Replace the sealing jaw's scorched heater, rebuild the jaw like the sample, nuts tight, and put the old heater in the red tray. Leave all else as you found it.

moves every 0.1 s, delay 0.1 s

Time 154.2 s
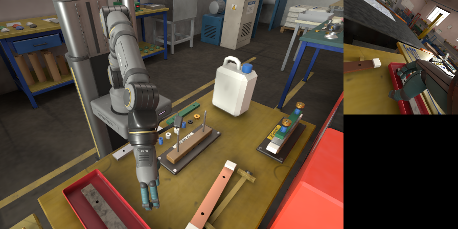C536 R494603311511599496498496400042t513512605i520567606m505567606e460533409

R533500508498476504500
R533502509498476504500
R533502509499476504500
R532502509499476504500
R532502509499476504500
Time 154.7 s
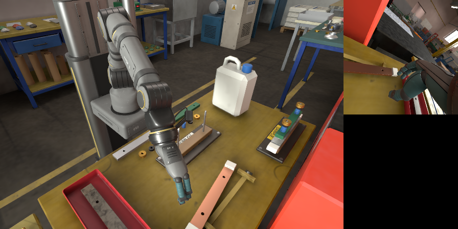C536 R508603315506600497533495406042t513512605i520567606m505567606e459534407

R532504509499476504500
R533504509499476504500
R533506509499476504500
R532507509499476504500
R530510508499476504500
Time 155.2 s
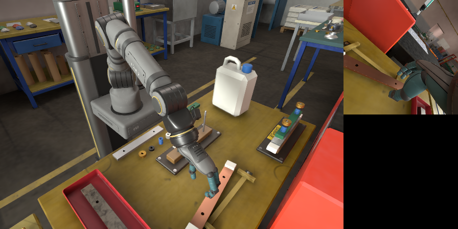C536 R521605319501600496564497423042t513512605i520567606m505567606e459538401

R527513507499477504500
R519516505499483503500
R511517503499489502500
R504513501
hold
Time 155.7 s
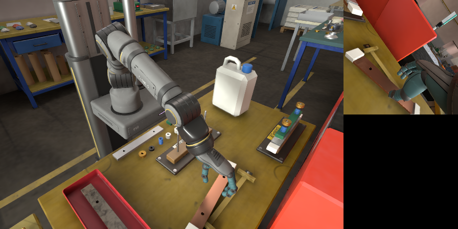C536 R530611321497600494582499443042t513512605i520567606m505567606e460544394

hold
hold
hold
R500509500500500499500
R500518499499499498500
R500523499
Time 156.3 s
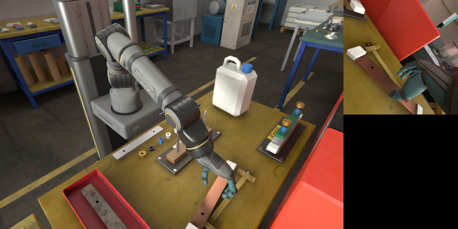C536 R530613321497600494582499443042t513512605i520567606m505567606e460544394

R499521499
R500514500500500499500
hold
hold
hold
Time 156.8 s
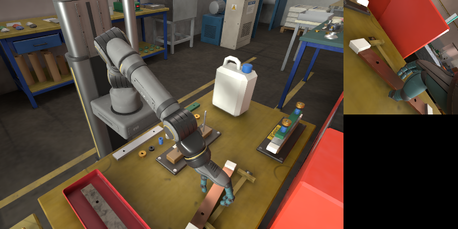C536 R530620321499600494583497444042t513512605i520567606m505567606e459547391

hold
Rt500506500i500494500m500494500
hold
Rt500506500i500494500m500494500
Rt500505500i500493500m500494500
Rt500505500i500493500m500494500
Rt500502500i500493500m500494500
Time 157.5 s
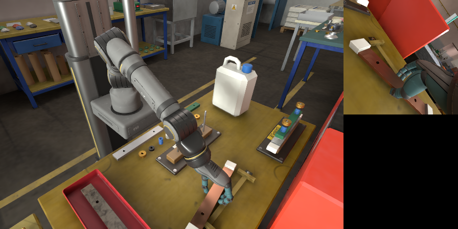C536 R530620321499600494583497444029t513518605i520560606m505560606e459547391

Rt500504499i499496499m500498499
Rt501514497i499494498m500495498
Rt502523494i498491497m500492496
Rt502524493i499490497m500491496
R500495500t502524492i498487496m500489495
R500486500e496497502
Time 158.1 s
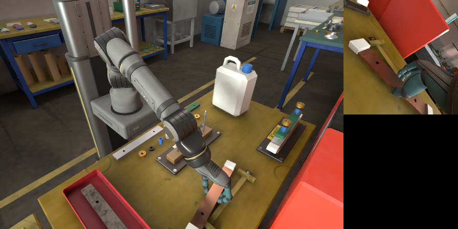C536 R530621321499600494583497444024t513520605i520557606m505557605e459547391

R501471502500501500500t502523493
R503455506501503500500m499489496
R507445515502505500500
R512443525503506499500
R516448535503507499500
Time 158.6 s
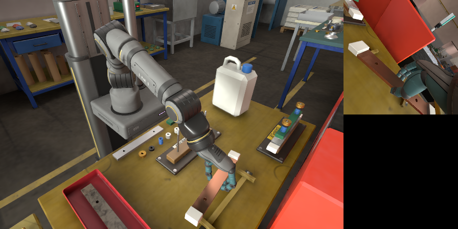C536 R532606323499600495581498441024t513519605i520557606m505557605e459543395

R519455542503507499500
R520463545503506500500
R520470544503506500500
R517478537503505500500
R513485528
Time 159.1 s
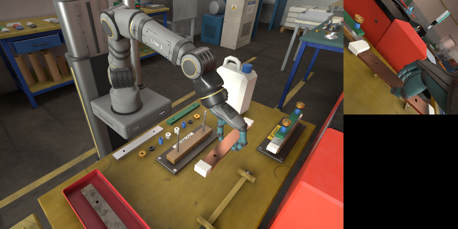C536 R539591339499600499575500434024t513519605i520557606m505557605e461534409

R508491517
hold
hold
hold
hold
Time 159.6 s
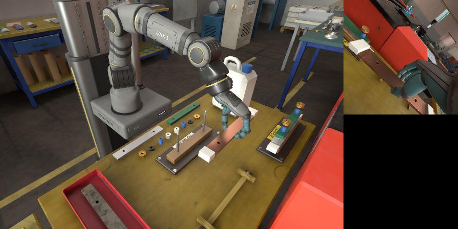C536 R542588347499600501573501432024t513519605i520557606m505557605e462532413

B496500500
B484500499
B468500499
R497495503500501499500 B455499499
B448499498
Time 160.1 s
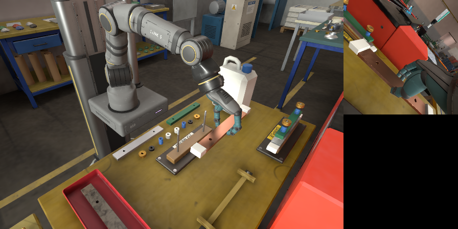C536 R536588353499600501573501432024t513520605i520557606m505557605e457532417

R499498500 B448499498
R500499500500500500500 B454500498
B466500499
B482500500
hold
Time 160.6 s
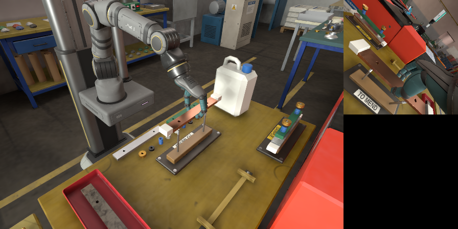C536 R518587369500600500572500431024t513519605i520557606m505557605e439532434

hold
R500498499
hold
hold
hold
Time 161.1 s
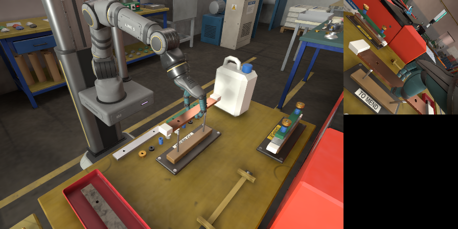C536 R518587368500600501573501431024t513519605i520557606m505557605e438532435

R500503499
R500508499501500499500
R500512499
R499512499501500499500
R499508499501500499500
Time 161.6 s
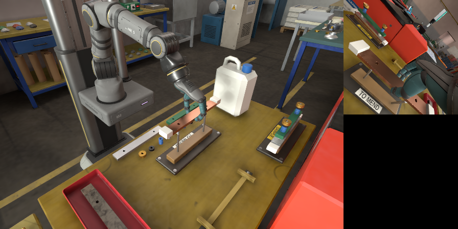C536 R518591368501600501573501431024t513519605i520557606m505557605e438532434

hold
hold
hold
hold
R500498500
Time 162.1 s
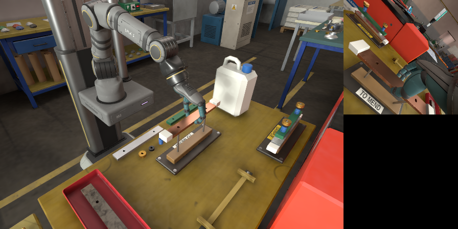C536 R518592368501600502573500431024t513519605i520557606m505557605e438532434

R501499500
R501501500
R500503500
R500504500
R499505500
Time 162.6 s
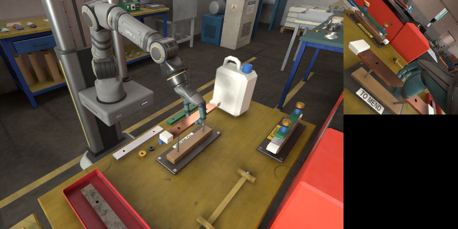C536 R519594368501600502573501431024t513519605i520557606m505557605e439532433

R500504500
hold
hold
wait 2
R499499500
R499500500
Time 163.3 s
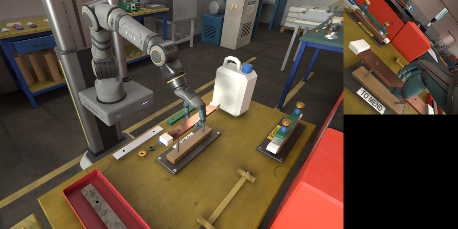C536 R519595368501600502573501431024t513519605i520557606m505557605e439533433

R499502500
R500503500
R500505500i499488496
R500505500
R499506500
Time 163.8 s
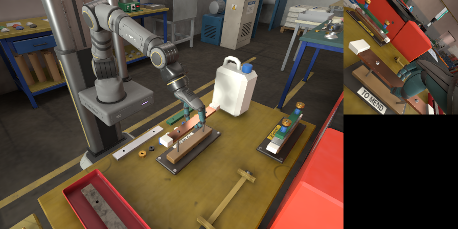C536 R519597368502600502573500431024t513519605i520556606m505557605e439533433

R500498500
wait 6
R499499500
hold
R499501500
R499504499
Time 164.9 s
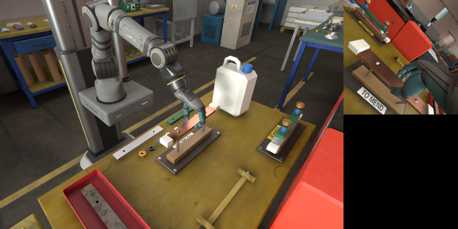C536 R519597368501600502573500431024t513519605i520556605m505557605e439533433

R499506499
R500498500
R500497500
hold
hold
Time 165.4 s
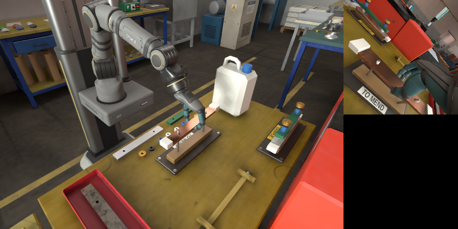C536 R519598368501600502573501431024t513519605i520556605m505557605e439533433

hold
hold
hold
R500498500499501501500
R501498500
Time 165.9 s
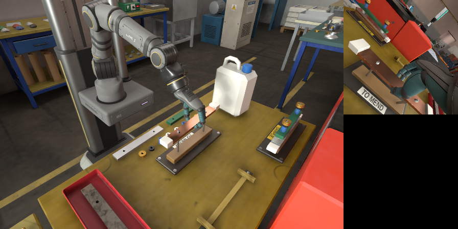C536 R518597368501600502573501431024t513519605i520556605m505557605e439533433

hold
R500498501
R499498501
hold
R499498500
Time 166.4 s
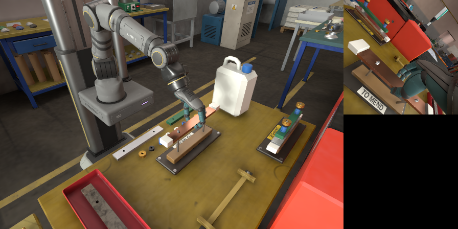C536 R518597368500600501572501431024t512519605i520556605m505557605e439533433

R499498499
R499498498
R500498498
hold
R501498500
hold
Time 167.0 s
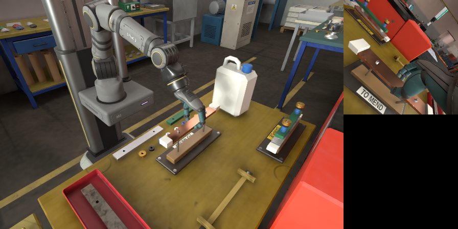C536 R518597368500600501572501431024t512519605i520556605m505557605e439533433

R501498501
hold
R499499500
R499501500
R499503500
R499504500
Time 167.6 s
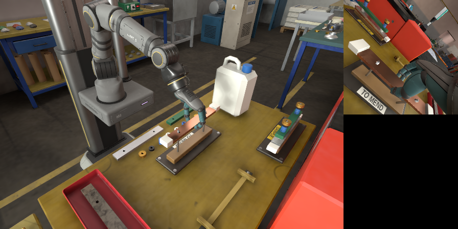C536 R519598368500600501572501431024t512519605i520556605m505557605e439533433

R500505500
R500505500
R500506500
R499506500
R499506500
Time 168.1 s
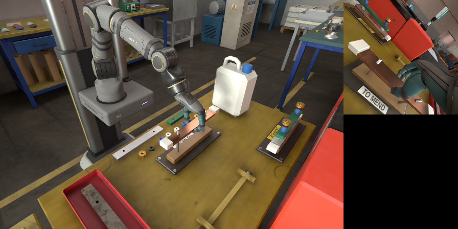C536 R519600368500600501572501431024t512519605i520556605m505557605e440533433

R499506500t503524492i499489497
R500505500
R500505500
R500505500
R500505500
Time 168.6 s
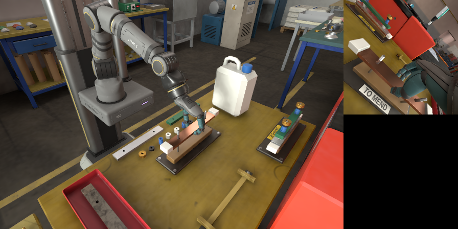C536 R518604368500600501572501431024t513520605i521557606m505557605e440534432

R500505500
R500505500
R500506500
R500506500
R500506500
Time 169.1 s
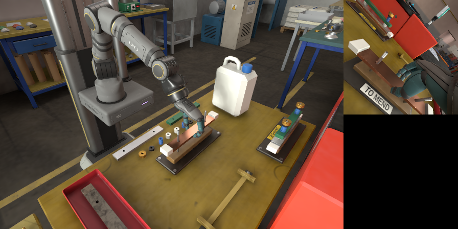C536 R518607368500600501572501431024t513520605i521557606m505557605e441534431

R500505500
R499505500
R499506500
R500506500
R500506500
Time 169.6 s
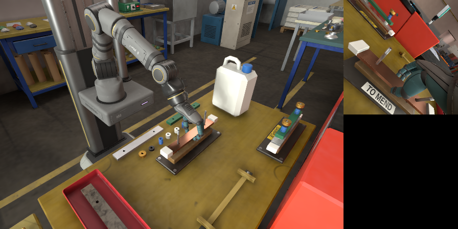C536 R518610368500600501572501431024t513520605i521557606m505557605e441535431

R500505500
R499505500
R499505500
R500505500
R500505500
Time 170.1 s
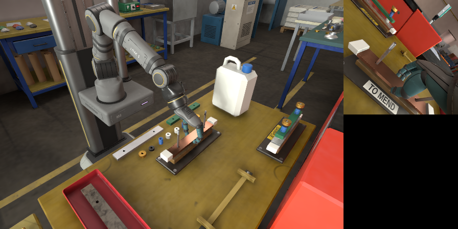C536 R518613368500600501572501431024t513520605i521557606m505557606e442535430

R500505500
hold
hold
hold
R499502500t502516496i499492498m499493498
Rt500504500i500498500m500498500
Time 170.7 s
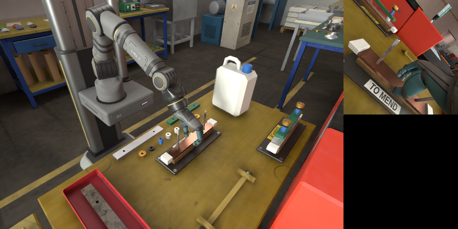C536 R518615368501600501572500431024t513520605i521557606m505557606e443536429

Rt500499500i500501500m500501500
Rt500499500i500502500m500502500
R500501500t500499499m500503500
Rt500498499i500503499m500503500
R500499500t500494499i500507499m500507500
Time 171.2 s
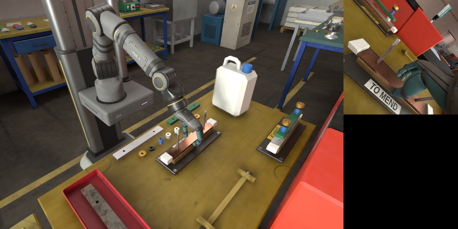C536 R518615368501600501572500431029t513517605i521559606m505559605e443536429

R500495500t500494500i499511500m500509500
R500484499t500496500i499507500m500506500
R499472499i499502500
R495463500
R488461501
